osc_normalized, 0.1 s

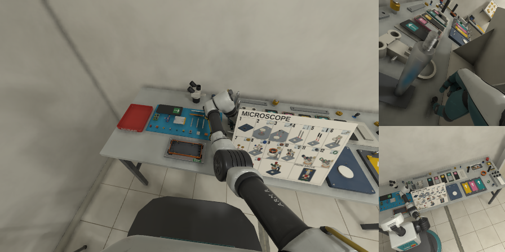R 572 -201 44, 1 0 -100, -22 -98 0, 15, tips 15 25 124, 15 68 125, 6 43 74, -10 40 66, -21 39 59. Base. Camera 94 6 658, 61 7 -79, 10 -99 -1

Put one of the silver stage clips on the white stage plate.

[0.001, 0.000, -0.037, 0.019, 0.006, 0.001, 0.69, 0.000, 0.000, 0.000, 0.000, 0.000, 0.000, 0.000, 0.000, 0.000, 0.000, 0.000, 0.000, 0.000, 0.000, 0.000, 0.000, 0.000, 0.000]
